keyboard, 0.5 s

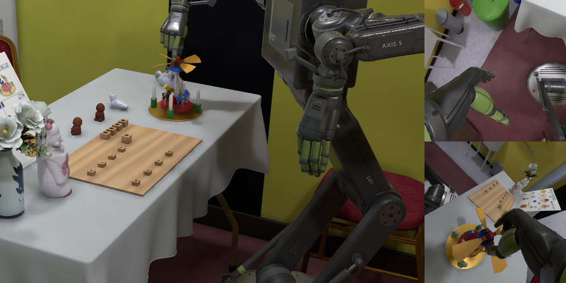R -77 695 2245, -1 100 0, -22 -1 -98, 32, tips 15 14 124, 15 80 126, 6 43 74, -10 40 66, -21 39 60. L 264 606 1358, 38 83 42, 55 -56 62, 96, tips 15 12 123, 21 -106 124, 4 -106 125, -13 -107 122, -28 -104 102. Base. Camera 1635, 2 41 91, 100 -6 0

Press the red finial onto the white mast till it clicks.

R> d15 r62 s7 x1
